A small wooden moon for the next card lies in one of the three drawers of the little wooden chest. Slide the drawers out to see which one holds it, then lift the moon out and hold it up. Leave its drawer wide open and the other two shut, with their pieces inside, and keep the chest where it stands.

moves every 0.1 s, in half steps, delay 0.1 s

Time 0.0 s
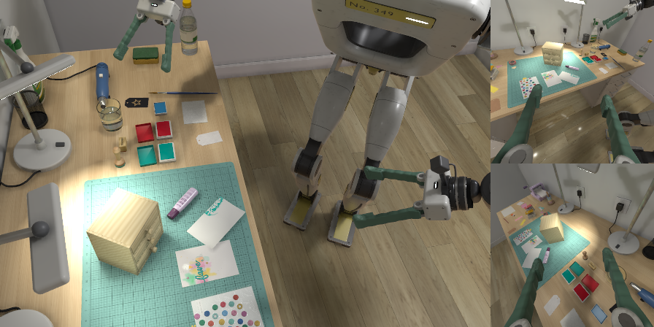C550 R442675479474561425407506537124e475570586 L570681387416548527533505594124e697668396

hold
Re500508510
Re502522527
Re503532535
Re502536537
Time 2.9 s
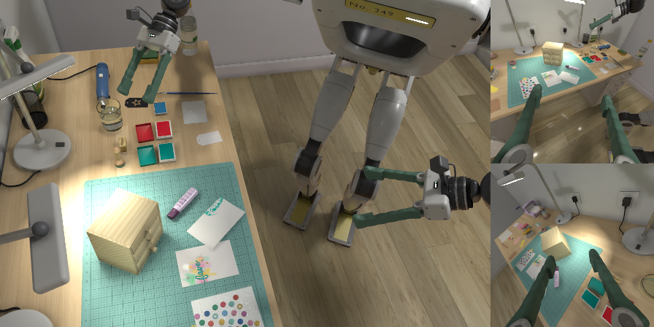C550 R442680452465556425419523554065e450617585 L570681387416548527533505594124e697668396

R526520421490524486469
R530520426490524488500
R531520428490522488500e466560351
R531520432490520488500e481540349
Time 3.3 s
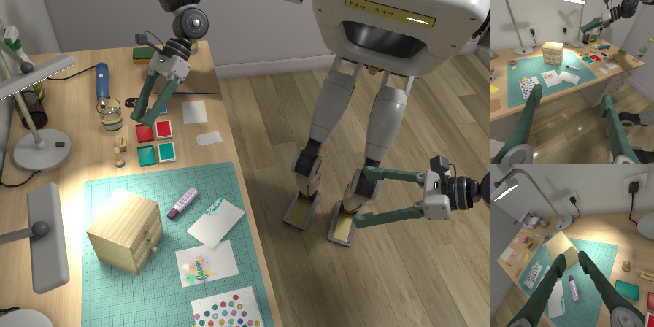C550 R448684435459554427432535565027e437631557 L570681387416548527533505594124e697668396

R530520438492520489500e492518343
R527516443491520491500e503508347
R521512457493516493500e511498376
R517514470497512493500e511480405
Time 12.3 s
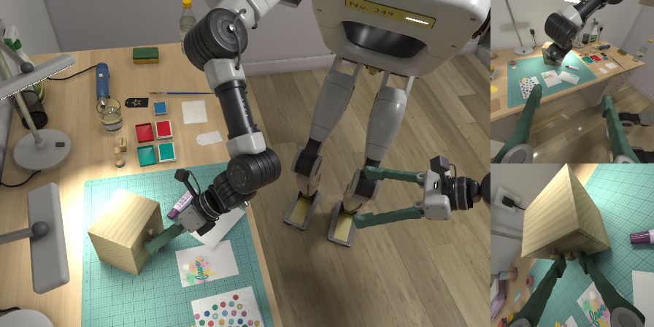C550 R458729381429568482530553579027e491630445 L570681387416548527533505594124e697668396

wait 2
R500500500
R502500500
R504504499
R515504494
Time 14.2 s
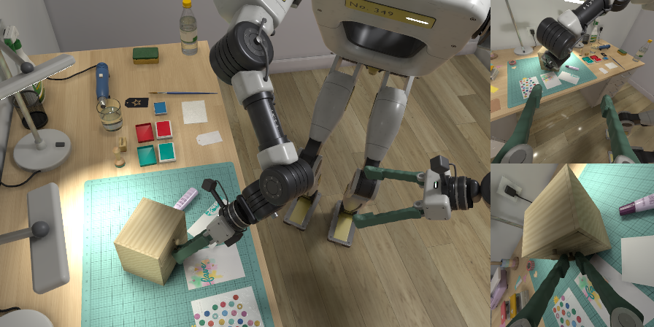C550 R474729375428567482530553579013e505634441 L570680388416548527533505594124e697668396

R514494498503498494540 L500500500500500500460
R527488496505498491540 L500500500500500500460
R535482497508496485540 L500500500500500500460
R535478499513496480527 L498502500500500500460
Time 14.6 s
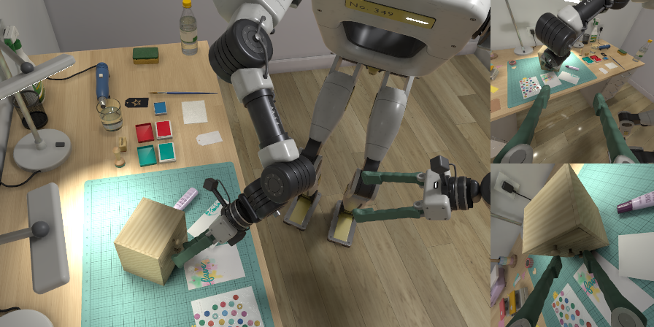C550 R477728374431571482531551580053e505633441 L570680387416548527533505594085e697668396

R516476498516496474500 L484510498496500499460
R502474500517494470500 L466520495492498499471
R492474501517494468500 L443532489486496498500
R490474500517494470500e476468510 L423544486481496495500
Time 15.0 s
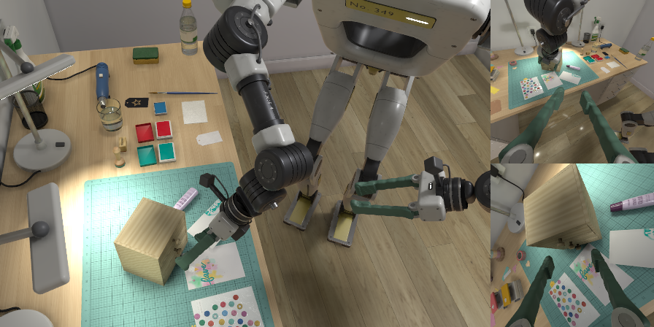C550 R481723374443581487535538586080e500626442 L568682387416548526533507594035e694669395

R490474500517494470500e489470506 L411550484477496494500
R490474500517492470500e497476504 L409552484476494496500
R487478504517494470500e511492496 L409552484476494496500
R487484506517494470500e528510488 L408552482476494496500
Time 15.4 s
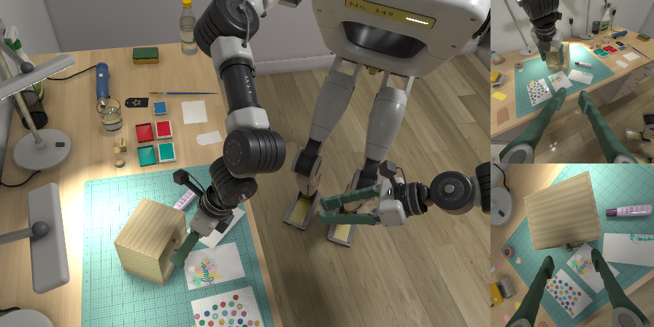C550 R479717374465594497537516592080e497620443 L549693384417554515530521593027e680672393

R487496508514496476500e537526485 L406552481474494496500
R489500504509496483500e537528483 L408554482474494496500
R496500501 L408552482476494496500
L408552482476494496500
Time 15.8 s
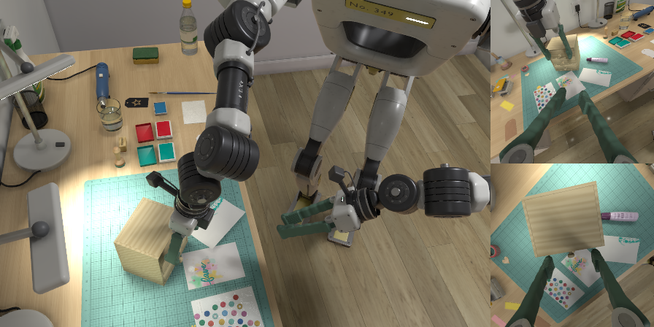C550 R476715376483598506535501594080e503624441 L529704380419558503529536589027e663675394

R500500502500500500500 L405552483474494496500
L405552483474492496500
L405548485474492496500e414492519
R500500500 L405544487472494496500e409468510
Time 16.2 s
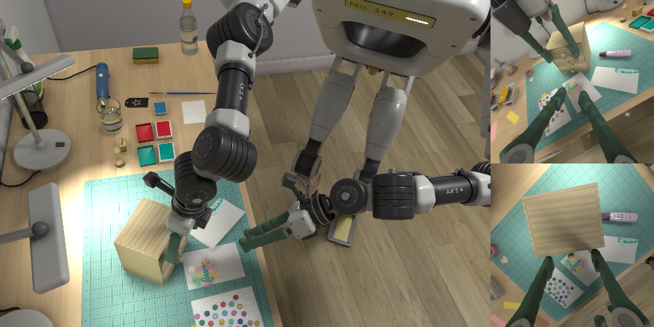C550 R476715376484598506534500594080e504624441 L509715377421560490527549583027e644676397

L406538490472494496500e405450510
L414532491472492496500e404448516
L432520492478494497500e420456518
L456512495486496498500e445470516
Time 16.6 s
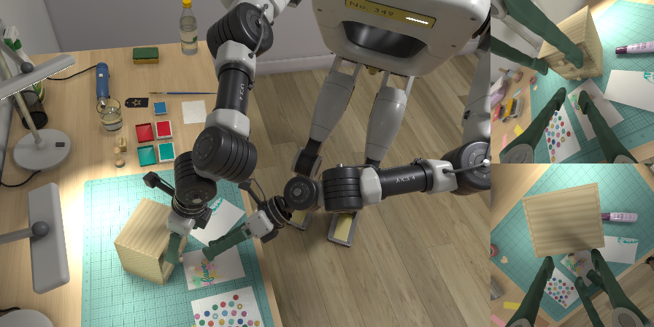C550 R476715376484598506535500594080e504624441 L489724375424560475526564573027e625667400

L480504497492498499500e472484510
hold
L500500498
hold
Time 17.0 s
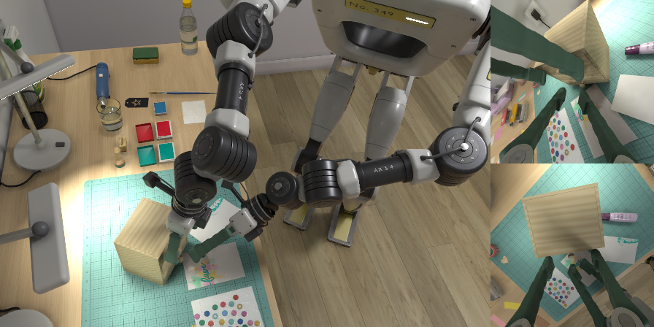C550 R476715376484598506535500594080e504624441 L483725374425559470526568569027e617663402

hold
hold
R500500500 L486504500e483492507
R498500500e502496500 L472510498e464492521
R496500501e498492502 L462512500e455494529
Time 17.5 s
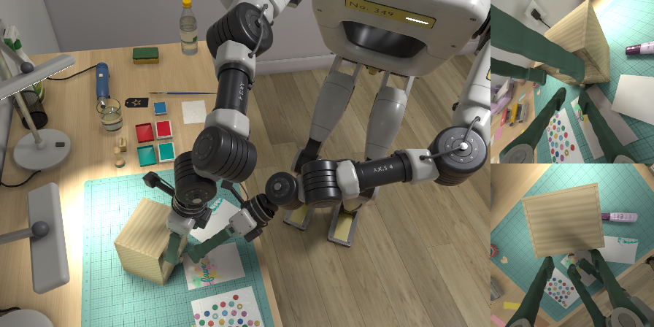C550 R476715376484598506535500594080e504624441 L483726374425559470526568569027e616663403

R496500501e494494501 L464512500
Re494496499 L469506503500498500500
L477500505
R500500500 L487500504e488508514
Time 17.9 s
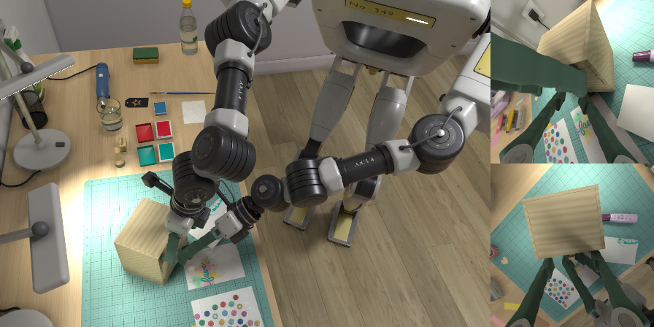C550 R475715376484598506535500594080e503623441 L475728374425559470525568569027e606662410

L496500501e497508506
hold
hold
L500500500500500500483
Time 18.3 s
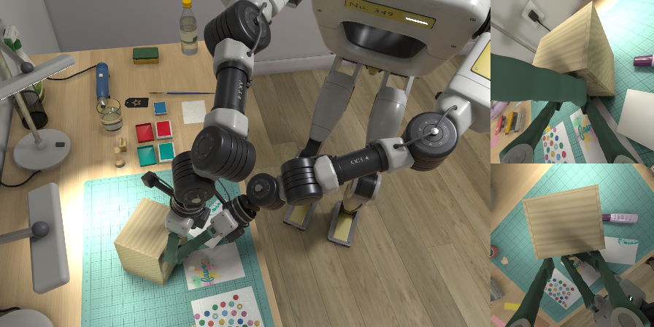C550 R475715376484598506535500594080e503623441 L473728374425559470525568569027e605663411

hold
R500500500
hold
hold
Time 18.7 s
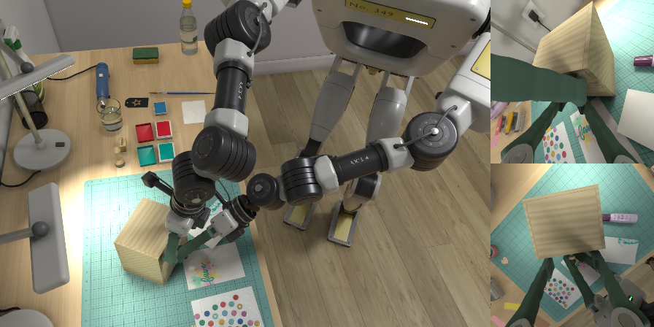C550 R475715376484598506535500594080e503623441 L473728374425559469525568569013e605663411

hold
L500500500500500500497
hold
R493500503
R485500506 L500502500
R472500510
R461500514
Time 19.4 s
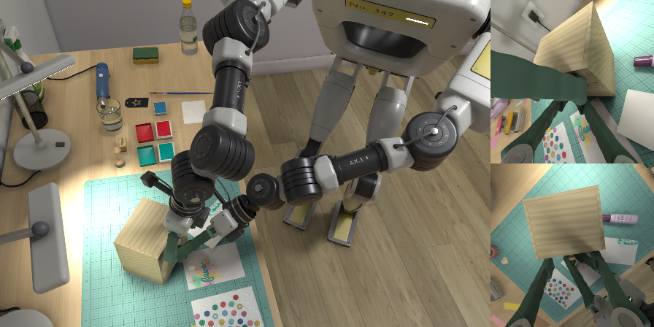C550 R475715376484599506534500594080e501622442 L473728374425558470525568569013e604663412

R455500515 L504504499
R455500515
R455500515
R455500515 L505502497e503494496
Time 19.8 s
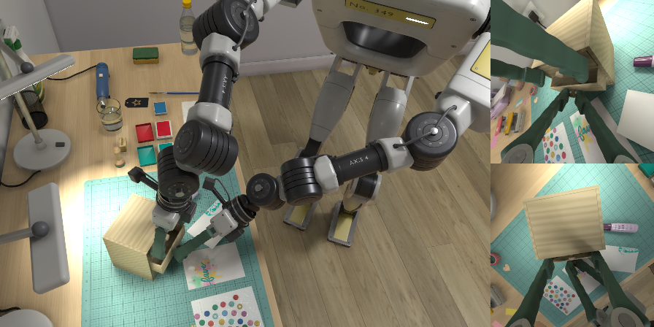C550 R467715379484599506534500594080e496622444 L473728374425558470525568569013e604663412

R459500514 Le503494496
R466500511 L505502497
R476500509
hold
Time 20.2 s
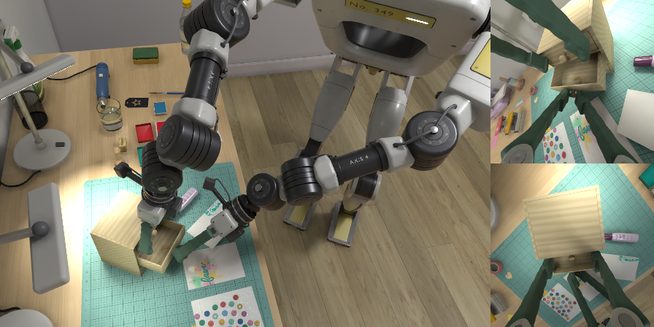C550 R460715381484599506534500594080e492621446 L473728374425558470525568569013e604662411

L504502499
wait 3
R498500500500502500490 L502502498500500500514
R505500497500502500490 L504500499
R513502492499500496460 L519496497
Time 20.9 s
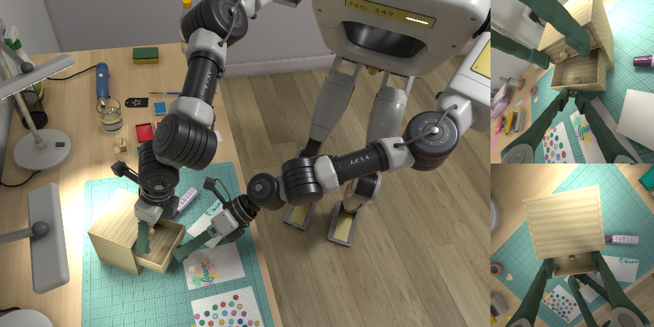C550 R459715382484599506534500594080e491621446 L473728374425558470525568569013e605662411

R520506489498500490460 L533492495
R523510485494500485460 L550486492
R523512485493500483460 L560482491
R511514492495500483460 L575472489
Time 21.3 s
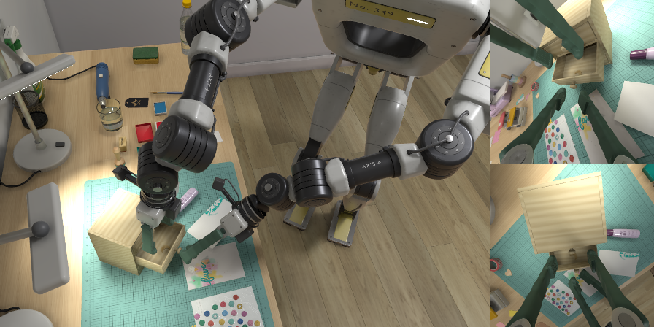C550 R462716380489599504534500594064e492623445 L478727374425558469525568569027e613663405

R502514498496500487500 L584464491
R500508500497500493500 L593458488
L593458488
R500500500 L589458489
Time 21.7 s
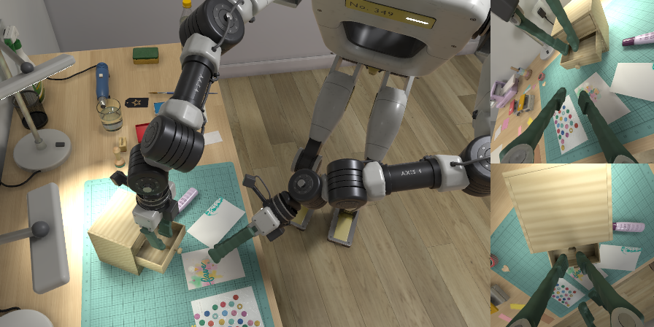C550 R465719379500600500534500594018e489625446 L498720371425558469525568569027e632660393

R500500500 L580464490
L560472491
L539480494
L518492499
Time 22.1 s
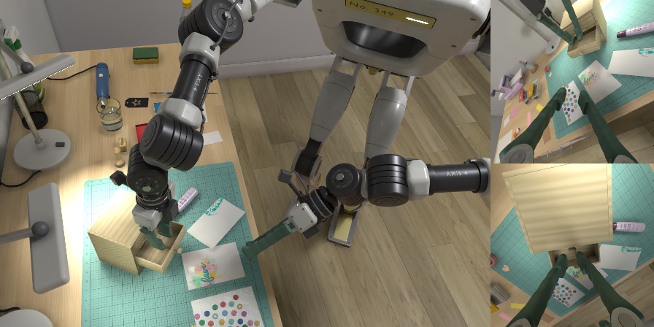C550 R465719379500600500534500594018e489625447 L514712369425558469525568569027e649656387

hold
hold
L500500500
R500502500
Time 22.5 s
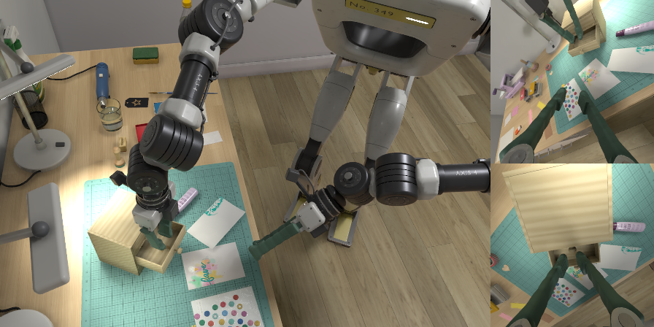C550 R465719379500600500534500594018e489625447 L517711369425558469525568569027e652656387

R500514500
R500530500
R500538502e498520500
R500540500e500520500
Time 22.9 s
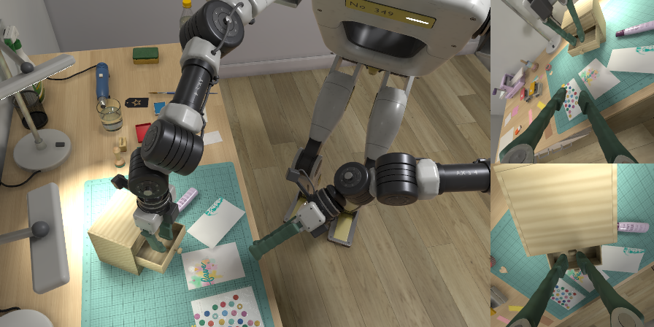C550 R465723379500600500534500594018e489627446 L517711369425558470525568569027e652656386

R498532500e502520498
R500524500
R500514500
R500510500
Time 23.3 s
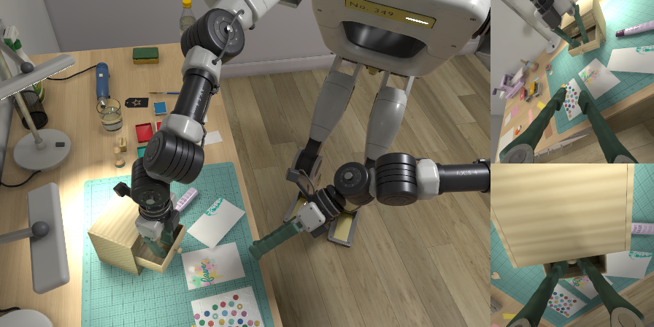C550 R465729379500600500534500594018e490631446 L517711369425558470525568569027e652656386

R500506500
hold
R500504500500500500497
R500504502
hold
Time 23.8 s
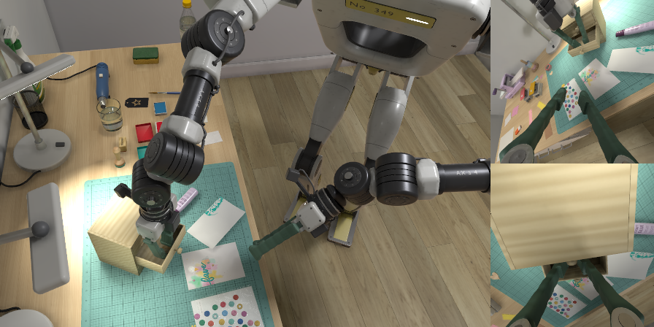C550 R465730379500600500534500594018e490632446 L517710369425558470525568569027e652656386

R500504502500500500496
hold
R500504500500500500503
hold
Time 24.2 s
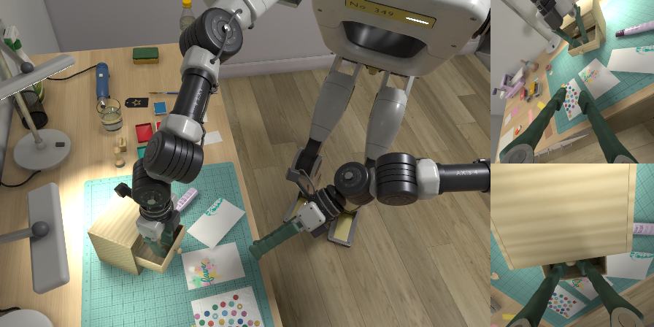C550 R465730379500600500534500594014e489631447 L517710369425558470525568569027e652656386

hold
hold
hold
R500502502
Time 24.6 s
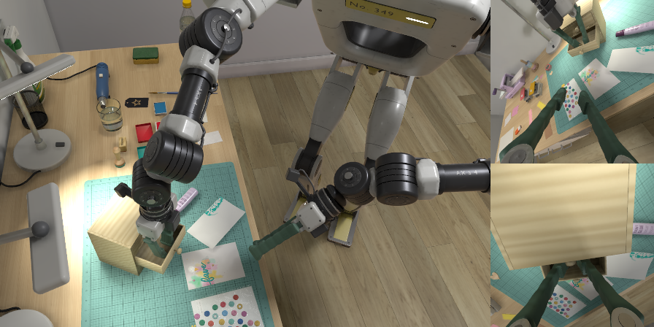C550 R465730379500600500534500594017e489631447 L517711369425558470525568569027e652656386

L498500500
hold
hold
hold
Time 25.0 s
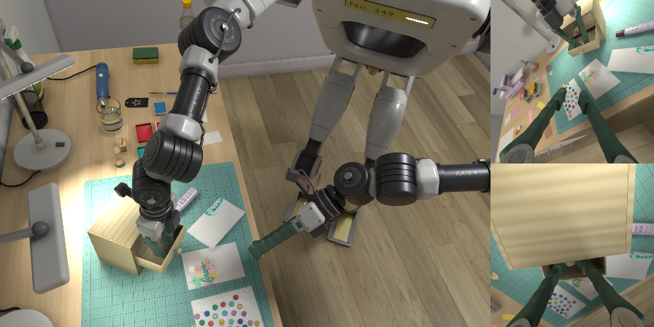C550 R465730379500600500534500594017e488631447 L517711369425558470525568569027e652656387

hold
hold
hold
R500502500500500500483
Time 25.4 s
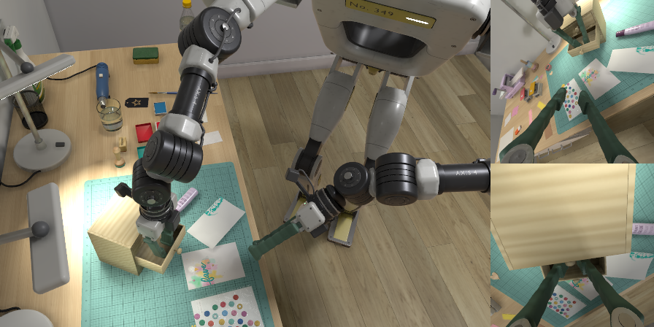C550 R465730379500600500534500594017e488631447 L517711369425558470525568569027e651656386

hold
hold
hold
hold
hold
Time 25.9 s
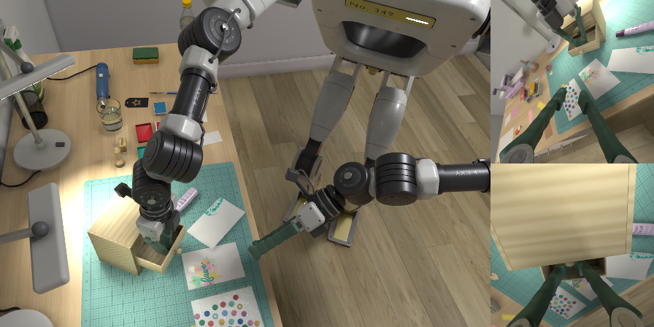C550 R465730379500600500534500594001e488631447 L517711369425558470525568569027e651656386

hold
R500500500
hold
hold
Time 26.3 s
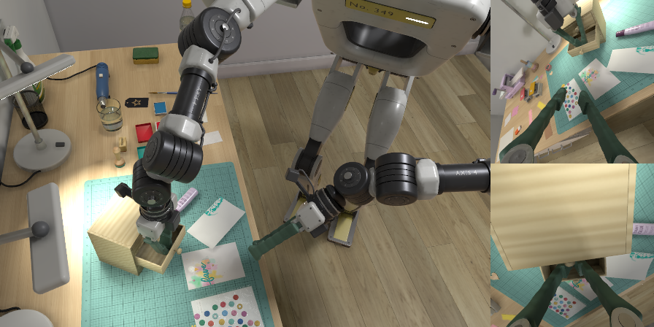C550 R465730379500600500534500594000e488631447 L517711369425558470525568569027e651656386

R500492500
R500480500
R502466500
R504458501
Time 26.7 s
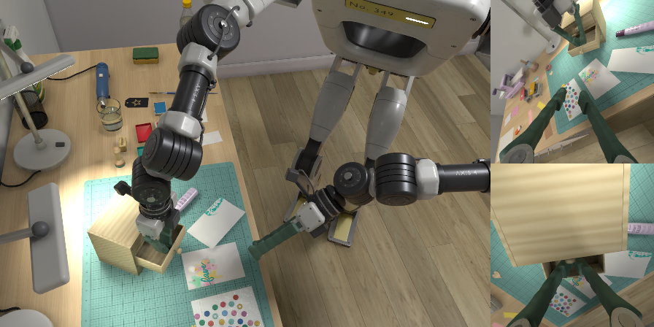C550 R465727379500600500534501594000e488629447 L517711369425558470525568569027e651656386

R508456503498502502500
R512458504491502505500
R512460504487500508500
R513464506484502510500
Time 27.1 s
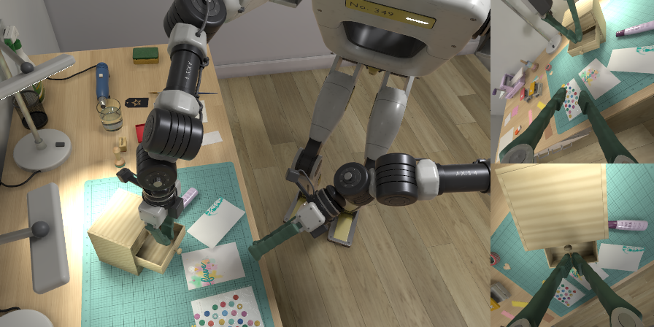C550 R466719379497600497535504594000e480621451 L517711369425558470525568569027e651656386

R519468507482502511500
R521470507478502513500
R523466510476502514500
R524460512471502516500
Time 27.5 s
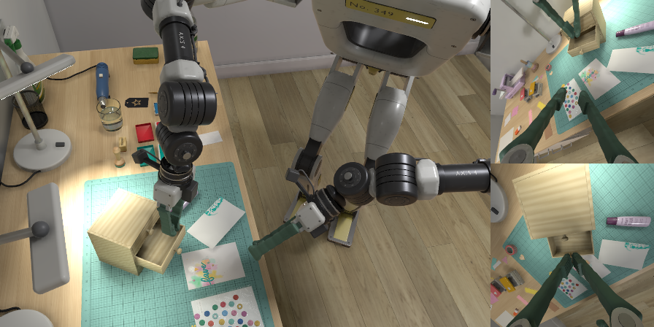C550 R470712381488598483535520591000e467614462 L517711369425558470525568569027e651656386

R524458514471504518500
R522456516471504518500
R520458517471504518500
R515458519471502518500
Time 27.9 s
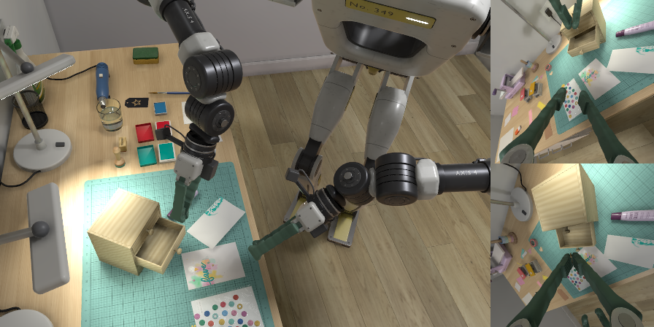C550 R474703384475589463534544583000e459609471 L517710369425558470525568569027e651656386

R513458518473502520500
R513456518473504520500
R513456518471504520500e513478492
R513460518473504516500e525466484
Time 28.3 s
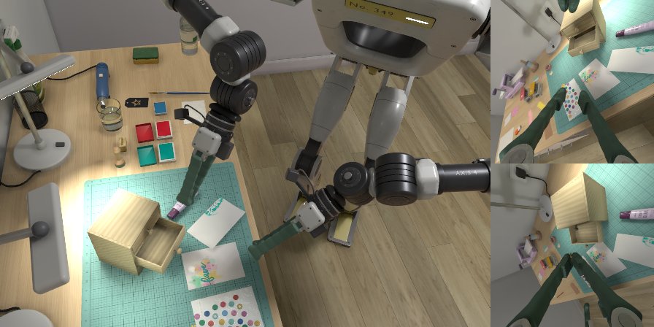C550 R478692388461573444527567569000e458606475 L517711369425558470525568569027e652656387

R510468516480504513500e529466480
R507478509486502510500e527472482
R501490504
hold
